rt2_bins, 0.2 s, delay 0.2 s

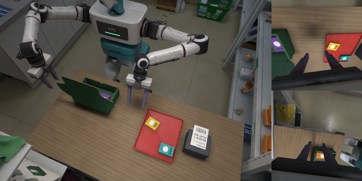R 551 -187 183, -3 0 -100, -100 1 3, 48. L 480 282 116, 41 4 -91, -12 99 -1, 72. Base. Camera 933 464 1004, -50 -20 -84, -36 93 -1

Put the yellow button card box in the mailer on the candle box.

0 128 128 128 128 128 128 159 135 150 122 129 130 193 112 128 128 128
